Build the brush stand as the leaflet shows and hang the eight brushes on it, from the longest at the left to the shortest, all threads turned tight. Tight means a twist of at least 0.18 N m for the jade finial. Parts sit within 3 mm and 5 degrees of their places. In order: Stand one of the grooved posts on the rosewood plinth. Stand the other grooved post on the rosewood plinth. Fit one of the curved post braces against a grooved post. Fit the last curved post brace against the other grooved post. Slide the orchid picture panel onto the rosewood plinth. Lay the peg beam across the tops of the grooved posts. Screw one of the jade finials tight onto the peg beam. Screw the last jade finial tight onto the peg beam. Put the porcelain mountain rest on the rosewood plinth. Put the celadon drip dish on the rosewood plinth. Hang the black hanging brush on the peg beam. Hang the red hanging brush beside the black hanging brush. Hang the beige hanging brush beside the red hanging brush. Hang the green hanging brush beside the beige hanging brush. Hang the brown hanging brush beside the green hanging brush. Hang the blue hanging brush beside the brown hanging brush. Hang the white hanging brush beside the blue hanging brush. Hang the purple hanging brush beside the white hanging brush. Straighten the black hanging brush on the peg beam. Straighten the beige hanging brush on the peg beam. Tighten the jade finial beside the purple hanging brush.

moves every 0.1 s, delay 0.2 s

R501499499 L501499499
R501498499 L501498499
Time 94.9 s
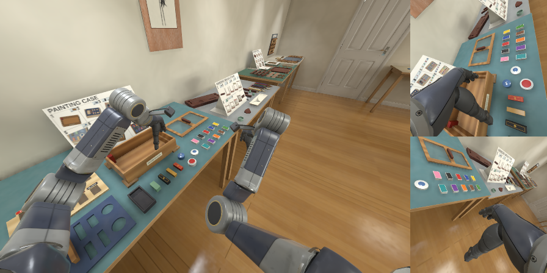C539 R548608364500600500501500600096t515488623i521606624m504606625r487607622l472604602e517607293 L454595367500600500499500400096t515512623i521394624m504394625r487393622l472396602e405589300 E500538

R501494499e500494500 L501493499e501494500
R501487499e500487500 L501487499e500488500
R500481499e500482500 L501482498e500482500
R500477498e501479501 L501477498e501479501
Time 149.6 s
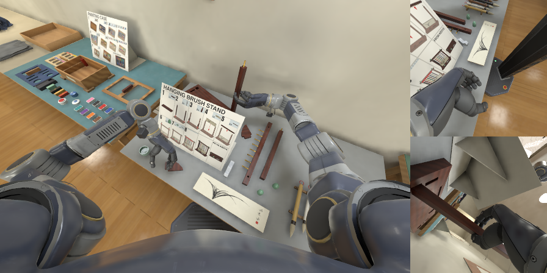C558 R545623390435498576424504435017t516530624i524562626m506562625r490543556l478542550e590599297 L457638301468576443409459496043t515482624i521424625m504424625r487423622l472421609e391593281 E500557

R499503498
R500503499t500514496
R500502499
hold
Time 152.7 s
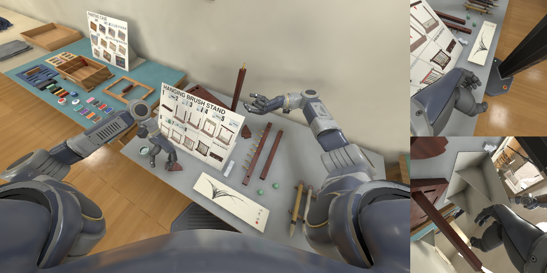C558 R555614372419498559444536425035t515522624i524572625m506572625r490540566l479539560e605595286 L457637301468576443409459496043t515482624i521424625m504424625r487423622l472421609e391593281 E500557

R498481490512489490500
R497481491511489491500
R496482492511489491500
R496483494512489491500
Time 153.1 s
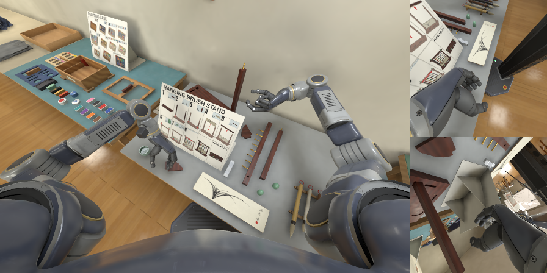C558 R554608368412501547461554426035t515521625i524571625m506572625r490540566l479539560e607591287 L457637301468576443409459496043t515482624i521424625m504424625r487423622l472421609e391593282 E500557

R494484495512488492500e500480510
R493485496511488493500
R492485496511488493500
R491485497511488492500
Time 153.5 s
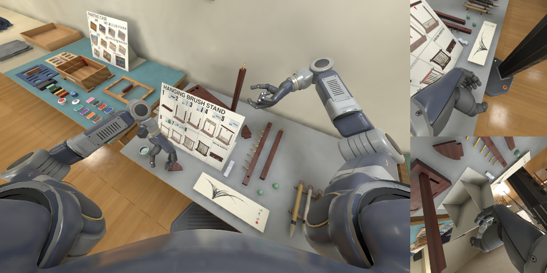C558 R552601365406507532482571432035t515521625i524571625m506572625r490540566l479539560e609583290 L457638301468576443409459496043t515482624i521424625m504424625r487423622l472421609e391593281 E500557

R491485497511487492500
R491486497511487493500
R492486497511488493500
R490487497511488493500
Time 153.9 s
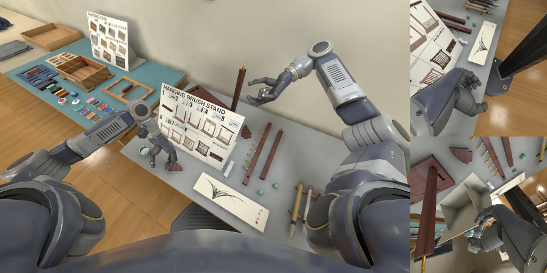C558 R548594363402515513506583445035t515521625i524571625m506572625r490540566l479539560e607574296 L457638301468576443409459496043t515482624i521424625m504424625r487423622l472421609e391593281 E500557

R488488497511487493500
R485491497510487493500
R481494498510487493500e489485511
R478496498510486493500e487484512
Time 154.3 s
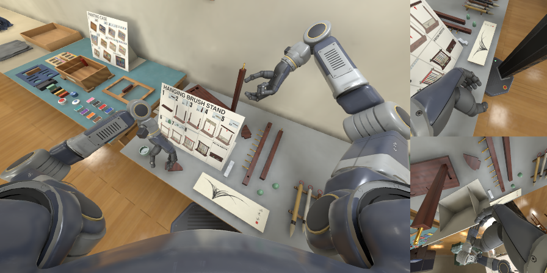C558 R544590362403524500522589460035t515521625i524571625m506572625r490540566l479539560e605569299 L457638301468576443409459496043t515482624i521424625m504424625r487423622l472421609e391593281 E500557

R478497498510486493500
R477498498510486494500
R476498498510486494500
R475498498510487493500
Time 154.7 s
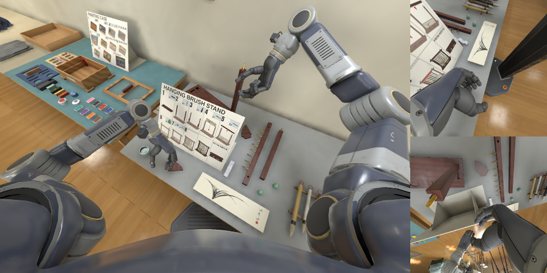C558 R535589361408535484538590479035t515521625i524571625m506572625r490540566l479539560e600563303 L457638301468576443409459496043t515482624i521424625m504424625r487423622l472421609e391593281 E500557

R476498498510487493500
R477499498510486494500
R478500499509486494500
R479501502509486493500
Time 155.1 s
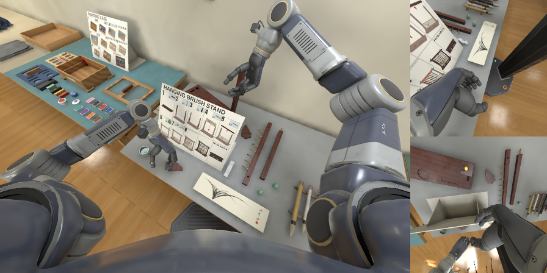C558 R524589360418549470550586505035t515521625i524571625m506572625r490540566l479539560e591558309 L457638301468576443409459496043t515482624i521424625m504424625r487423622l472421609e391593281 E500557

R480503504509486493500e477488510
R481504505509486493500
R483504506508486492500
R483505506508486492500
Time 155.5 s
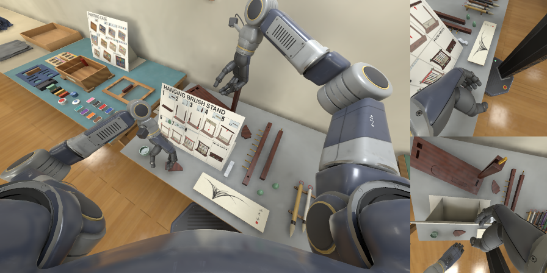C558 R516590361430560462555580525035t515521625i524571625m506572625r490540566l479539560e584555313 L457638301468576443409459496043t515482624i521424625m504424625r487423622l472421609e391593281 E500557

R483505506509486493500
R483505506509485493500
R483505506508485493500
R483505506508486493500
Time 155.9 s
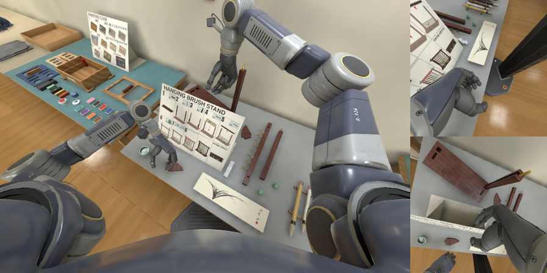C558 R509593364447573456556569547035t515521625i524571625m506572625r490540566l479539560e573552316 L457638301468576443409459496043t515482624i521424625m504424625r487423622l472421609e391593281 E500557

R484505505508487493500
R486504504508488494500
R489504504507490495500
R493502502504493496500
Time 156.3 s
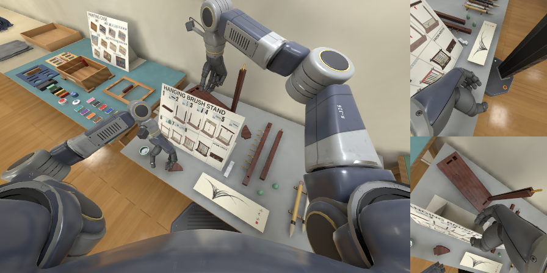C558 R502596367466583455550556566035t515521625i524571625m506572625r490540566l479539560e563550318 L457638301468576443409459496043t515482624i521424625m504424625r487423622l472421609e391593281 E500557

R497501500
R500500499501500500500
hold
hold
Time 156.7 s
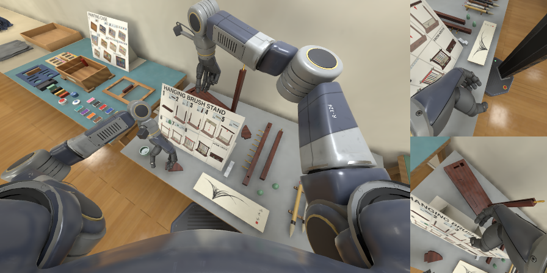C558 R499598369475587457546549574035t515521625i524571625m506572625r490540566l479539560e558550318 L457638301468576443409459496043t515482624i521424625m504424625r487423622l472421609e391593281 E500557

R501505496t500506500i500495500m500492500e502500499
R499510492500500501500m500491500
R498513491t500506500i500495500m500496500
R498513491t500505500i500495500m500497500
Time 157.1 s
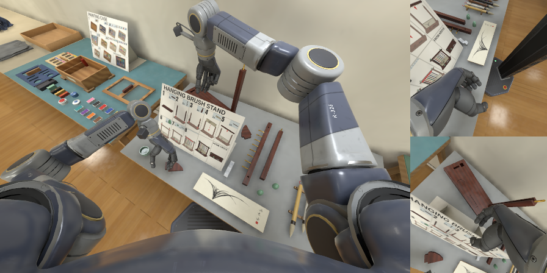C558 R499598369475587458546549574032t515523625i524570625m506570625r490540566l479539560e559549318 L457638301468576443409459496043t515482624i521424625m504424625r487423622l472421609e391593281 E500557

R498513492t500503499i500499500m500499500r500500499
R498511493t500508498i499496499m500495499r500500498l500500498
R498510493t500503500i500498500m500499500r500500499l500500499
R498510494t501507498i500495499m500497499r500500499l500500499
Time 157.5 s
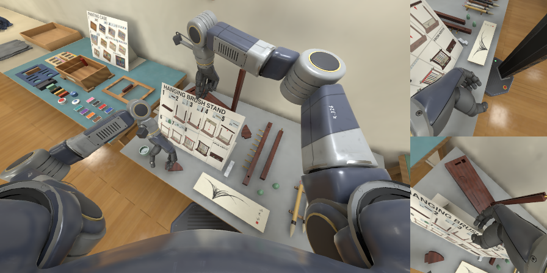C558 R497604365474587458545549574018t515530624i524564625m506563625r490540566l479539560e561552318 L457637301468576443409459496043t515482624i521424625m504424625r487423622l472421609e391593281 E500557

R498508495t500497501i501500501m500501501r500500501l500500501
R499506496
R500503497i500502500
R501501498t500503500i500495499m500496500
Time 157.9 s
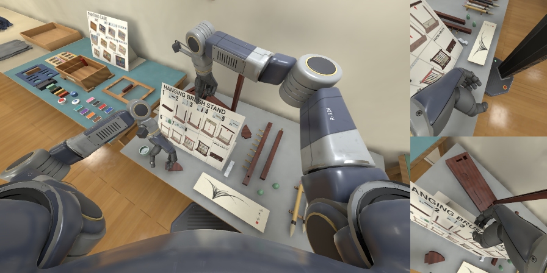C558 R496608363474587458545549574010t516536623i524561625m506561625r490540565l478539559e562554319 L457637301468576443409459496043t515482624i521424625m504424625r487423622l472421609e391593281 E500557

Rt500505500i500494500m500495500
R501499499500501500500t500505500i500496500m500495500
Rt500504500i500495500m500495500
Rt500504500i500499500m500499500
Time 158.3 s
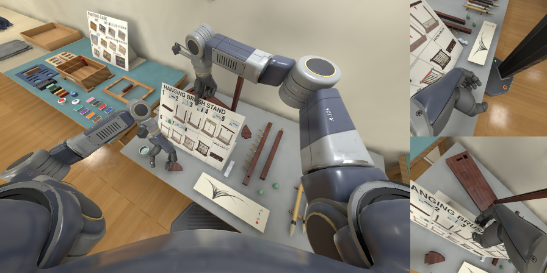C558 R496609363474587458545549574009t515535624i524558625m506558625r490540566l478539560e562555319 L457637301468576443409459496043t515482624i521424625m504424625r487423622l472421609e391593281 E500557

Rt500504500
Rt500504500
Rt500502499i499497499m500497499
Rt500507497i499494498m500494497r500500498l501500499
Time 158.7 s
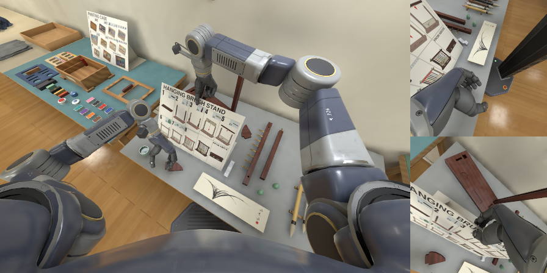C558 R496609363474587458546549574002t515539624i524556626m506557626r490540566l478539560e562555319 L457637301468576443409459496043t515482624i521424625m504424625r487423622l472421609e391593281 E500557

Rt501513494i498491497m499491496r500500497l501500497
Rt502516494r500500497
Rr500500497l501500497
Rr500500497
Rt502514494i498492497m500492496r500500497l500500498
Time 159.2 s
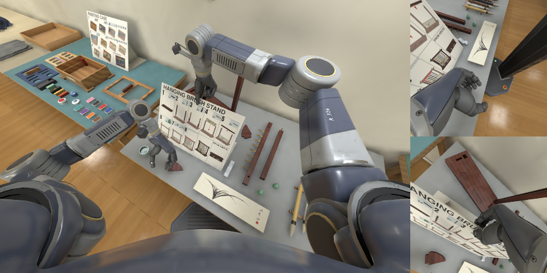C558 R496609363474587458546549574000t515542624i524555625m506555625r490540563l479539557e562555319 L457637301468576443409459496043t515482624i521424625m504424625r487423622l472421609e391593281 E500557

Rr500500497l500500498
hold
Rt501514494r500501498l500501498
R502499498
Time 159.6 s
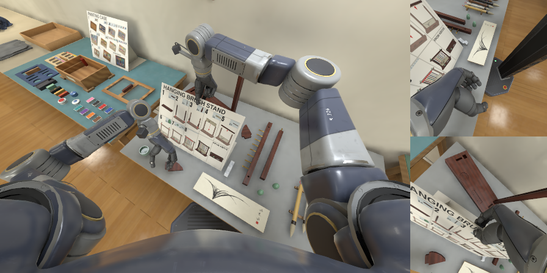C558 R496609363474587458546549574000t515542624i523555625m507555625r491540560l479539554e562555319 L457637301468576443409459496043t515482624i521424625m504424625r487423622l472421609e391593281 E500557

hold
Rr499501499l500501499
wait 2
R500497497501500500500r500501499l500501499
R498496494502500499500
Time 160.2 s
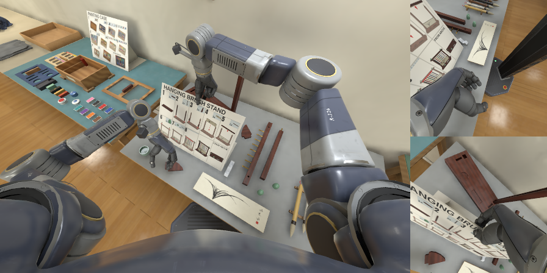C558 R496609363474587458546549574000t515542623i523555625m507555625r490541557l478541552e562555319 L457637301468576443409459496043t515482624i521424625m504424625r487423622l472421609e391593281 E500557

R497495492503500499500
R496494490504500498500
R496494490504500498500e500493499
R496494490504500498500e499491499
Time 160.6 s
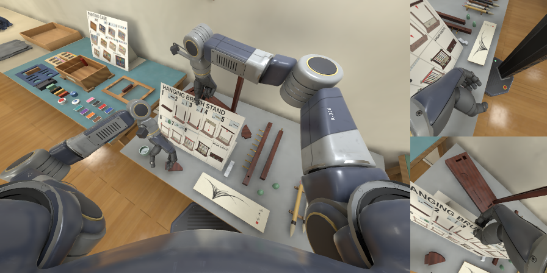C558 R495608361475588460546547575000t515542623i523555625m507555625r490542556l478542551e562554318 L457637301468576443409459496043t515482624i521424625m504424625r487423622l472421609e391593281 E500557

R496494490503500498500
R496494490503500498500
R496493490504500498500
R496493490504500498500
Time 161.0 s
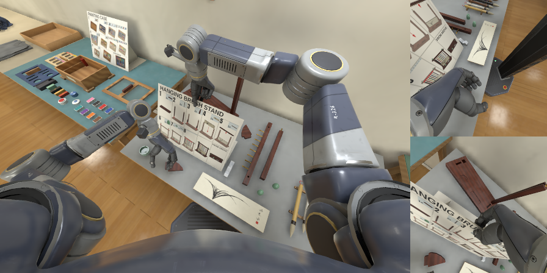C558 R493606357478591466548541578000t515542623i523555625m507555625r490542556l478542551e562551318 L457638301468576443409459496043t515482624i521424625m504424625r487423622l472421609e391593281 E500557

R495494489504500498500
R495494488504500497500
R495494488504500497500
R494493488504500498500
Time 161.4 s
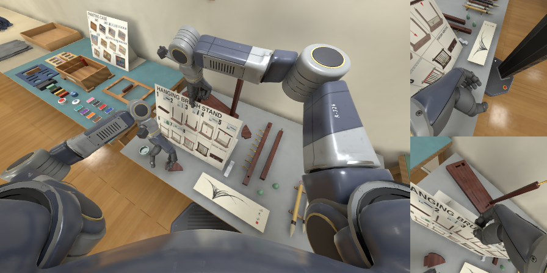C558 R491604354481594471549534580000t515542623i523555625m507555625r490542556l478542551e561549318 L457638301468576443409459496043t515482624i521424625m504424625r487423622l472421609e391593281 E500557

R496491490503500498500
R498489493502500499500
R499485495
R500481497501500500500e498487497
